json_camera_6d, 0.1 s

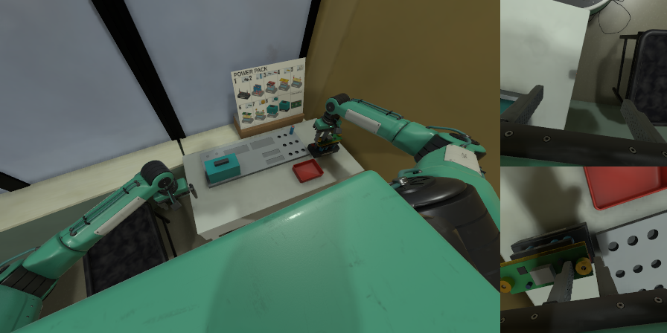R 361 -144 862, 0 55 84, -98 18 -12, 29. L -284 141 685, 0 55 83, -91 34 -23, 110. Base. Camera 1494, 0 -55 -83
{"right": {"position": [0.361, -0.144, 0.862], "rotation": [0.221, 0.815, -0.535, -0.975, 0.184, -0.122], "gripper": 0.029}, "left": {"position": [-0.284, 0.141, 0.685], "rotation": [0.408, 0.760, -0.506, -0.913, 0.339, -0.227], "gripper": 0.110}, "base": [0.000, 0.000, 0.000]}

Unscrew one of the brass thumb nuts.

{"right": {"position": [0.361, -0.143, 0.862], "rotation": [-0.271, 0.804, -0.529, -0.962, -0.225, 0.152], "gripper": 0.029}, "left": {"position": [-0.284, 0.141, 0.685], "rotation": [0.408, 0.760, -0.506, -0.913, 0.340, -0.226], "gripper": 0.110}, "base": [0.000, 0.000, 0.000]}
